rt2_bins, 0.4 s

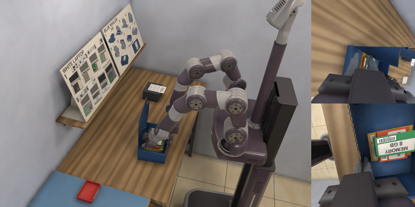R 371 -45 828, 0 18 -98, 100 -1 0, 7. L 488 92 926, 43 -39 -81, 1 -90 44, 30. Base. Camera 272 1290 2174, 11 -77 -62, -98 -18 4

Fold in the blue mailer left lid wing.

0 128 128 128 128 128 128 255 131 128 128 129 133 126 173 128 128 128
